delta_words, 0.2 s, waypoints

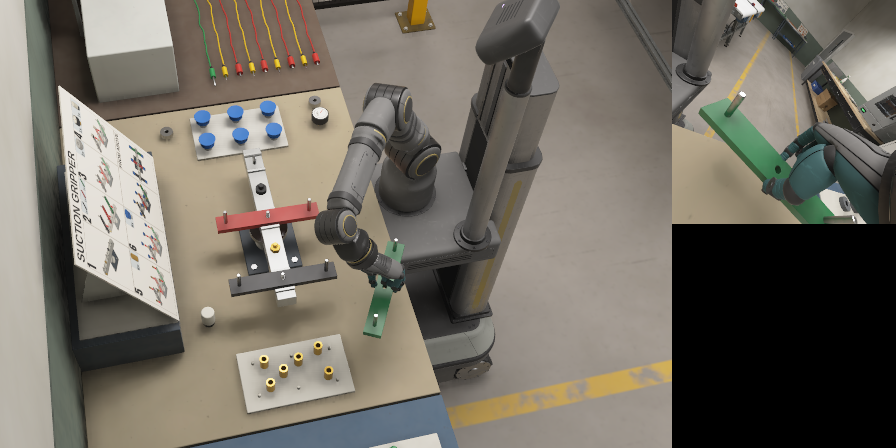R 167 1535 912, 0 100 0, 97 0 -22, 17, tips 13 18 105, 12 60 105, 6 37 54. Base. Camera 2491, 4 82 57, 100 -5 0

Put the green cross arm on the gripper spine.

R left 40 up 26 away 50 cw 10 close 15t504538482i507462480m500500500 B500500500
